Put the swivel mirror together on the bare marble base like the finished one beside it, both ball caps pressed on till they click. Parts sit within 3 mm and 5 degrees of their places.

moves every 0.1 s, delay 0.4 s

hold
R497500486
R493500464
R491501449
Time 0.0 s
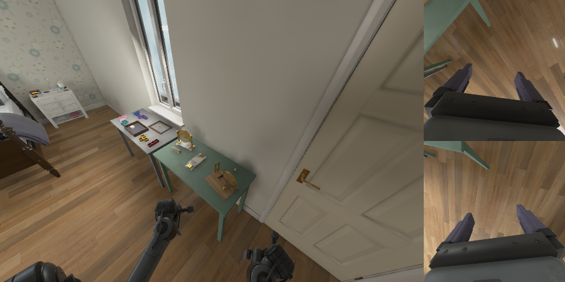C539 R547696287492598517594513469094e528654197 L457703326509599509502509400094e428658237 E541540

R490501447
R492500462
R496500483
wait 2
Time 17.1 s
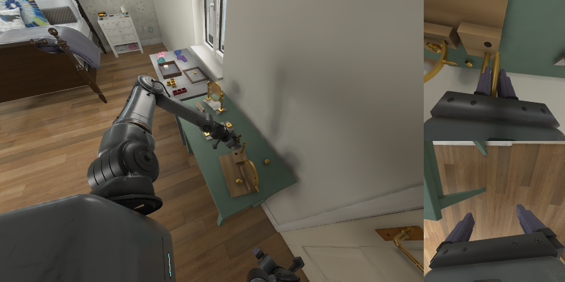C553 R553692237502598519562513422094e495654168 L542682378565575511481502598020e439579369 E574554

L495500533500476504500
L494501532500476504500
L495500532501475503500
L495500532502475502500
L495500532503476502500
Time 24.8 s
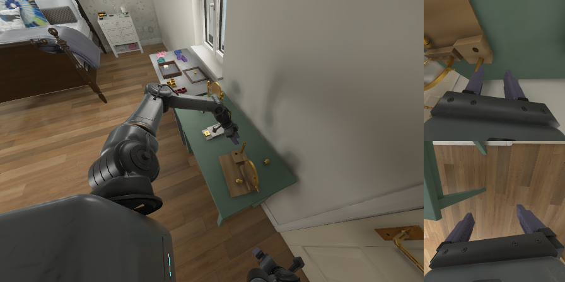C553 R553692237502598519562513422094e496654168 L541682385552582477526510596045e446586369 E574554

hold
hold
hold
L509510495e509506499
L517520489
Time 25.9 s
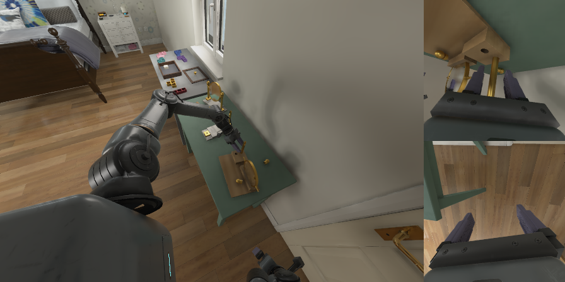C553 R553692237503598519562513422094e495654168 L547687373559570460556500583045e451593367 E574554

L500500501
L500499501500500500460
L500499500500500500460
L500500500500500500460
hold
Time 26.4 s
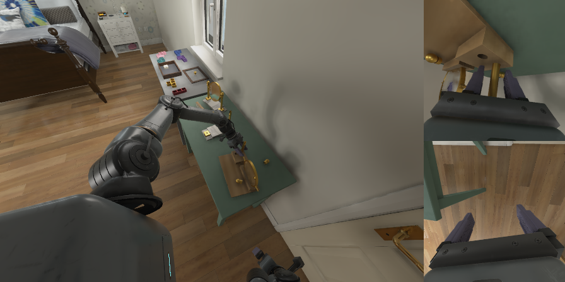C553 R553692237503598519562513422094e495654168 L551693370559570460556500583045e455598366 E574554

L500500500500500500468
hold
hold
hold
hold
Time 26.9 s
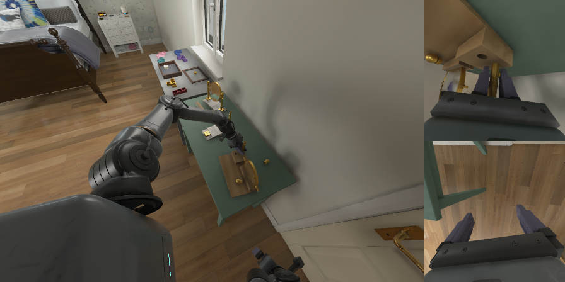C553 R553692237502598519562513422094e495654168 L551692371559571460556500583020e455598366 E574554

hold
L499480501500500501500
L497464503500497502500
L488470512501489505500
L478488519501481508500
L473498521501478509500
L473500522501477509500
L474501524501476508500
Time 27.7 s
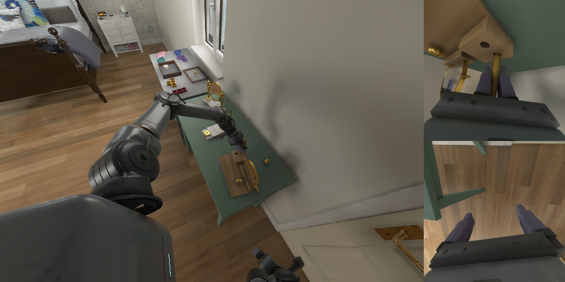C553 R553692237502598519562513422094e495654168 L550685371558572462554500584020e451593367 E574554

L473501524502476506500
L472501522502476505500
L472501522502475504500
L473501523503475503500
L474500523503475502500
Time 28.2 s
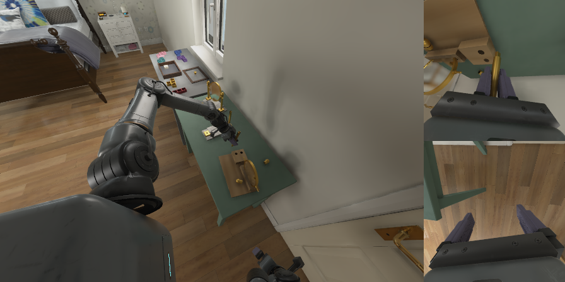C553 R553692237502598519562513422094e495654168 L537682383556582488515504599020e440580369 E574554

L473500523503475500500
L472500523504475499500
L472500523504475498500
L473499523504476497500
L472500522505476497500
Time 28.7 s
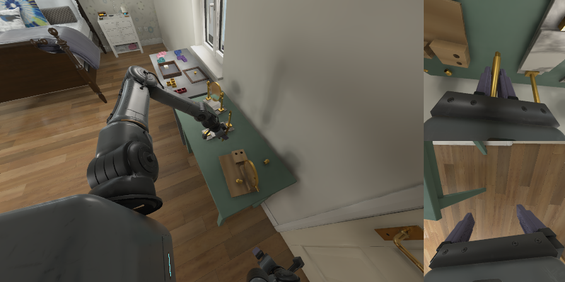C553 R553692237502598519562513422094e495654168 L521683396549585518468499595020e435571369 E574554

L472499523506476496500
L472499522506477494500
L473500522506478493500
L476507518506481494500
L482512513505485495500
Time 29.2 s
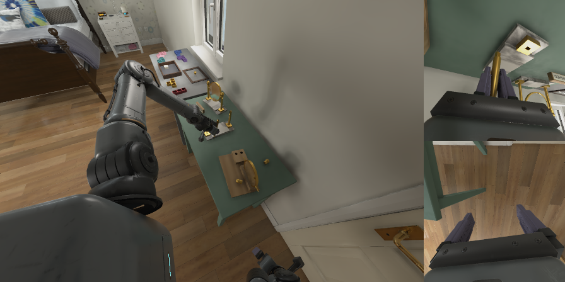C553 R553692237502598519562513422094e495654168 L508683407539581543431495572020e433566368 E574554

L490509507503492497500
hold
hold
hold
hold
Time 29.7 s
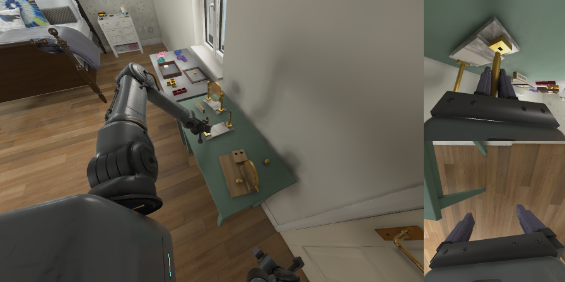C553 R553692237502598519562513422094e495654168 L492685419525571566407499536020e433569368 E574554

hold
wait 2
L500500500
L500500500501499499500
L500502499503499494500
L499503498505499488500
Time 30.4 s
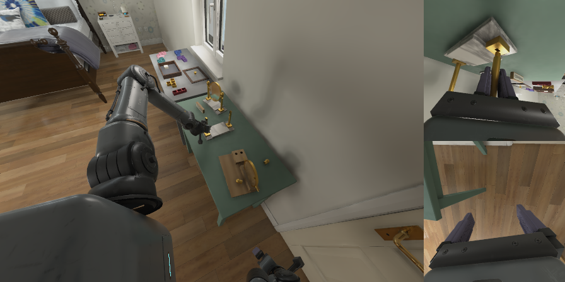C553 R553692237502598519562513422094e495654168 L492686420524570567406499535020e433570368 E574554

L496502498504499490500
L495501498
L499501500499500504500
L503502502496500509500
L504503503496500508500
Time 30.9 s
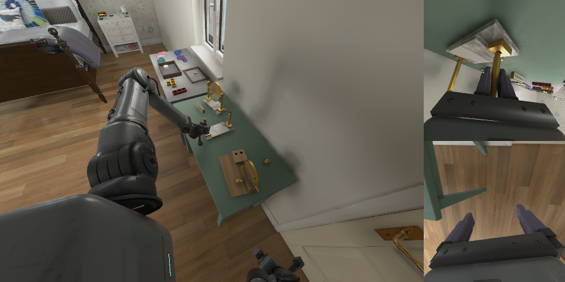C553 R553692237502598519562513422094e495654168 L491687419531564571406508533020e433572368 E574554

L503504502497500505500
L502503501498500503500
hold
hold
L500501500
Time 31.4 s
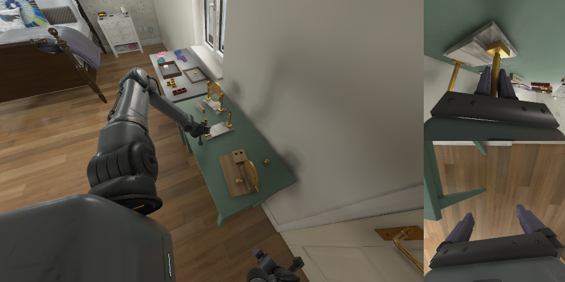C553 R553692237502598519562513422094e495654168 L492689419525569568406501533020e433572368 E574554

L500504500
L500505499
L500506498500500500525
L500507498
L500504499
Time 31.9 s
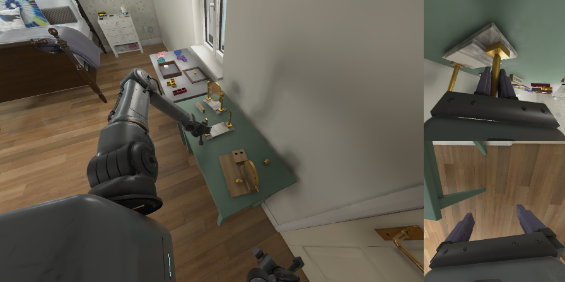C553 R553692237502598519562513422094e495654168 L492689420524570567406500533020e434573368 E574554

hold
hold
hold
hold
hold
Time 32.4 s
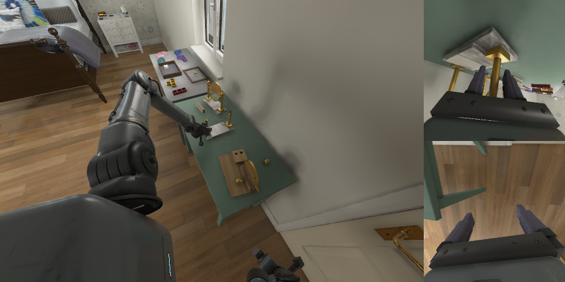C553 R553692237502598519562513422094e495654168 L492691419524570567406500533039e434575368 E574554

hold
hold
L495487487
L491474474499501501500
L492471472497508505500
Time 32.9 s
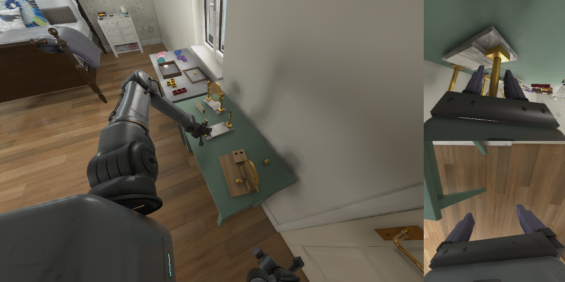C553 R553692237502598519562513422094e495654168 L492691419524570567406500533045e434575368 E574554

L496475474494516509500e488464494
L500480477493521510500
L502484480493523510500
L501486481493524509500
L502486482493524508500
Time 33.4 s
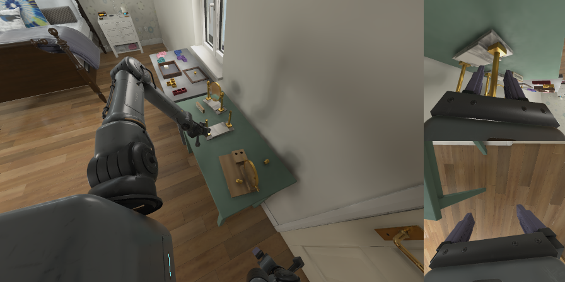C553 R553692237502598519562513422094e495654168 L489681409526573563409497541045e432564368 E574554

L502486483494524507500
L502485483494525506500
L502485482494525505500
L501485482494525503500
L501485482495525502500
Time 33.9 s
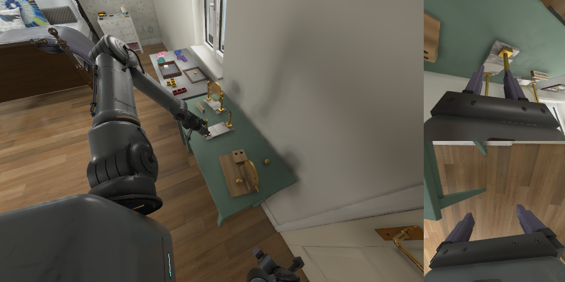C553 R553692237502598519562513422094e495654168 L490673400534584542433490574045e428548364 E574554

L501484483495526501500
L501484482495526500500
L501484482496525499500
L501484482496525497500
L501484482495526496500
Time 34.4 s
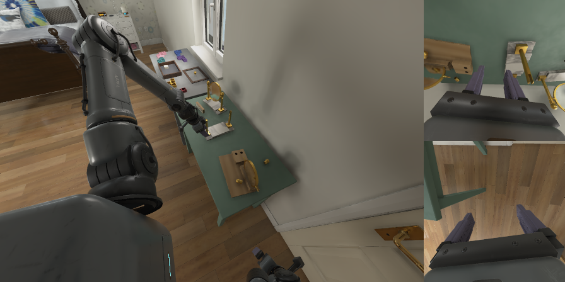C553 R553692237502598519562513422094e495654168 L491663388541591511481496598045e427537360 E574554

L501484482496525495500
L501484482496525494500
L500483482495525492500
L500483483495524491500e507495499
L501483483496523490500
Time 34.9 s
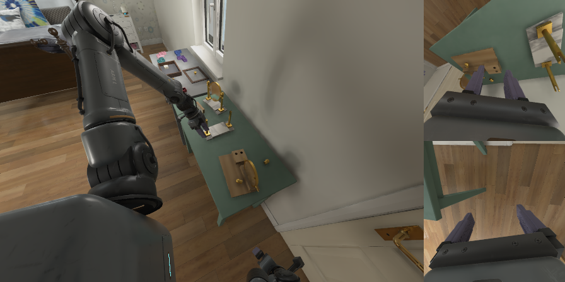C553 R553692237502598519562513422094e495654168 L491654378543589483530504595045e428530357 E574554

L501484483496522490500
L500490490497513494500
L499497497499504498500
hold
hold
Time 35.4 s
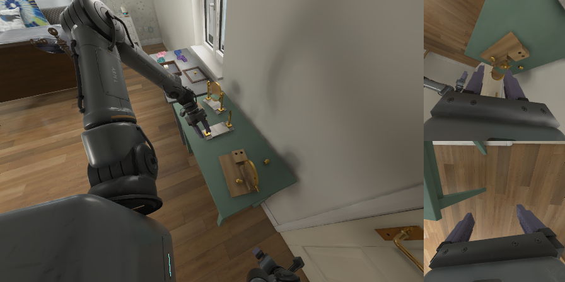C553 R553692237502598519562513422094e496654167 L491644369543579456570502571045e431527356 E574554

B500500499
B499500492
B499500479
B499500464
B500500451
B500500440
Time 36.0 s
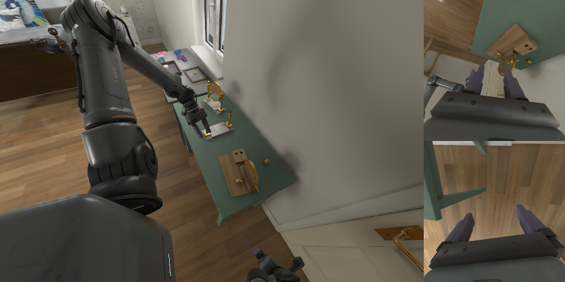C553 R553692237502598519562513422094e496654167 L491643367542577451576500565045e431527356 E574554

B499500434
B498500431
B499500431
L500500500 B499500434
B499500442
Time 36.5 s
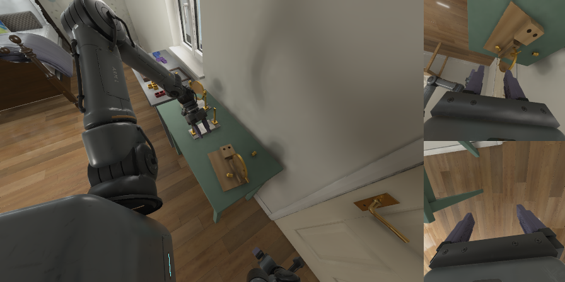C553 R553692237502598519562513422094e496654167 L491643367542577451575500566045e431527356 E574554

B499500453
B499500466
B500500481
hold
hold
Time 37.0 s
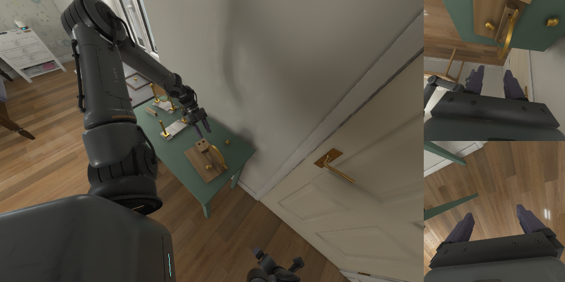C553 R553691237502598519562513422094e495654168 L491643367542577451576500566045e431527356 E574554

hold
hold
hold
hold
R500499500
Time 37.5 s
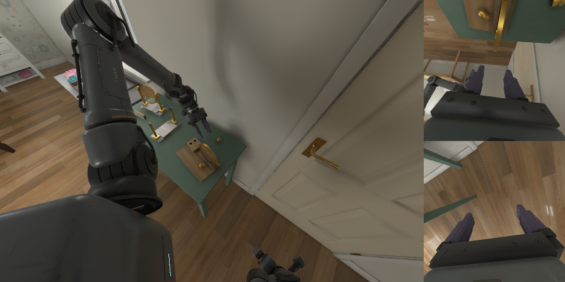C553 R553691237502598519562513422094e495654167 L491643367542577452575500566045e431527356 E574554

R500497500e500497500 L500501500e501499502
R500494500e499493500 Le501498504
R500491500e499490501 Le501498505
R500489500e499488500 Le502497506
R500486500e500486500 Le503496506
R500484500e500484500 Le503496507
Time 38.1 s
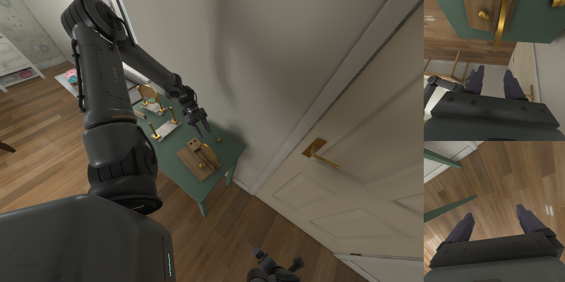C553 R553691237502598519562513422094e496654167 L491643367542577451575500566045e431527356 E574554

R500483500e499482500 Le502496507
R500482500e499481501 Le502496508
R500480500e500480500 Le503496508
R500479500e500480500 Le503496507
R500479500e501480500 Le502497507
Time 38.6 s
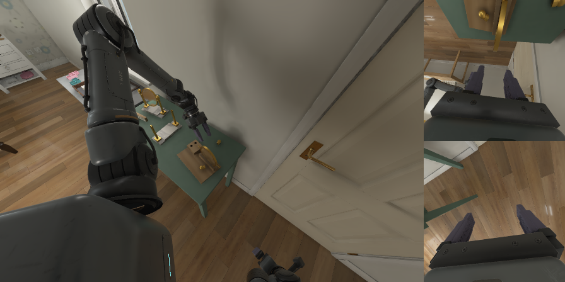C553 R553691237502598519562513422094e496654167 L491651367542577451575500566045e433532359 E574554

R500479500e501480500 Le502497507
R500480500e500480500 Le502497506
R500481500e499480501 Le501497506
R499482500e498480501 Le501497505
R500483501e498482501 Le501498504
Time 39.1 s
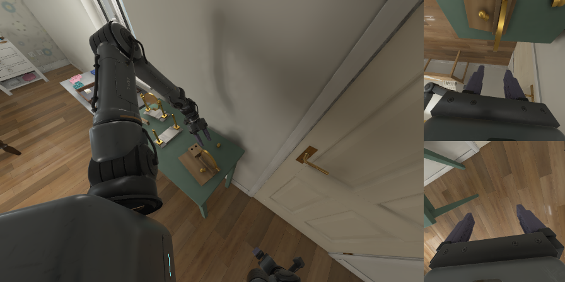C553 R553691237502598519562513422094e496654167 L491662367542576451576500566045e434541363 E574554

R500485500e499485501 Le500498503
R500488500e500487500 Le500498502
R500490500e501489500 L500499500e500498502
R500492500e501492500
R500495500e500495499 L500499500
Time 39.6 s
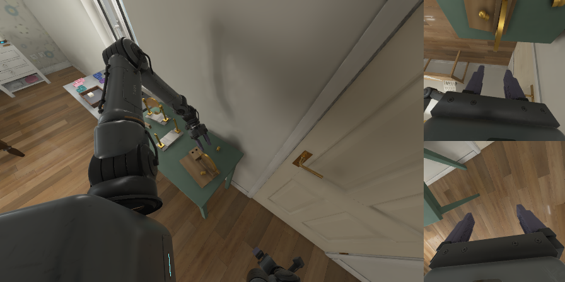C553 R553691237502598519562513422094e495654168 L491673367542577451576500566045e435551366 E574554

hold
R500499500
hold
hold
hold
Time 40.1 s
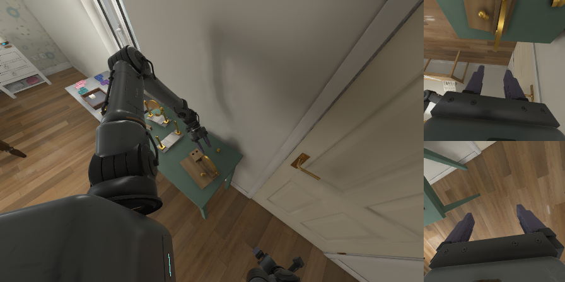C553 R553692237502598519562513422094e495654168 L491678367542577451576500566045e435555367 E574554

L499516500
L498533501
L498540499
L498536500
L499522501
hold
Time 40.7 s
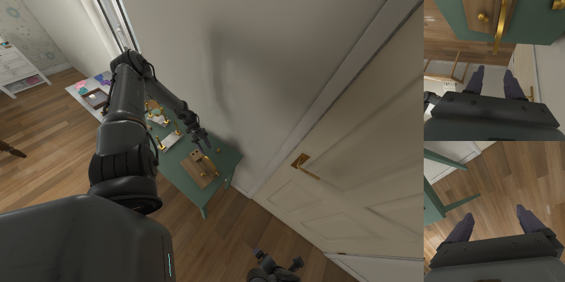C553 R553692237502598519562513422094e496654167 L491683367542577451576500566045e435558368 E574554

hold
hold
L506511493
L512521487
L513522485
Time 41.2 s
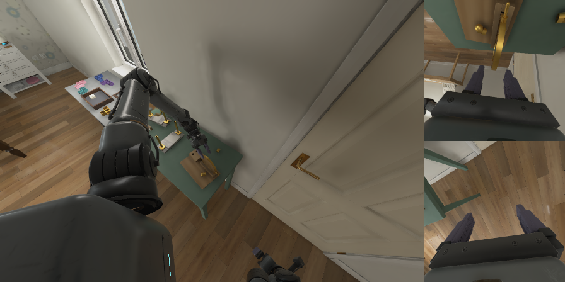C553 R553692237502598519562513422094e496654167 L490695367542577451576500566045e434573368 E574554

L510518489
L508515491
L507513492
L504508495
hold
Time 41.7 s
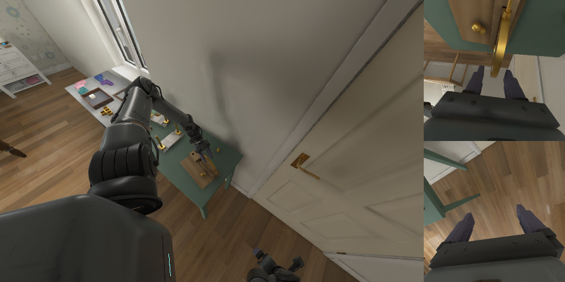C553 R553692237502598519562513422094e496654168 L495703362542576451576500566045e434580368 E574554

hold
L500499500500500500460
L500500499500500500460
L500500500500500500460
hold
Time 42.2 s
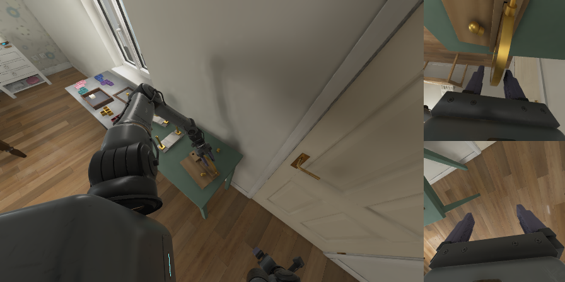C553 R553692237502598519562513422094e496654168 L497707359542577451576500566045e435586367 E574554

hold
L500500500500500500471
hold
hold
hold
hold
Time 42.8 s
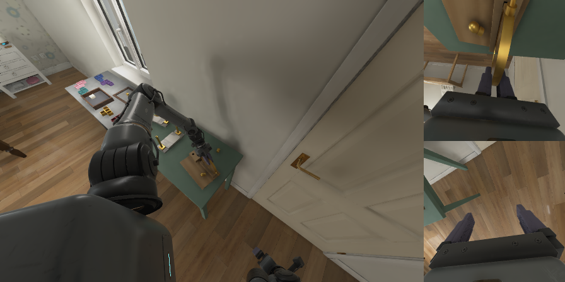C553 R553692237502598519562513422094e496654168 L497707359542577451576500566016e435586367 E574554

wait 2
L500481500
L497463503500498501500
L485463516502490504500
L472475526503482507500
L463486532503478508500
L461490535503476507500
L460491536503475506500
